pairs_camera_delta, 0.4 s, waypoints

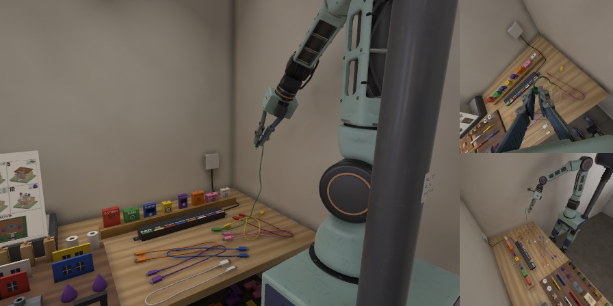R 106 -49 929, -34 72 60, 94 26 22, 10. Camera 518, 0 -98 -22

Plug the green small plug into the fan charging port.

position x=+6 y=-28 z=-12 rotation rx=+6.0 ry=-4.6 rz=-4.3 grip=-10
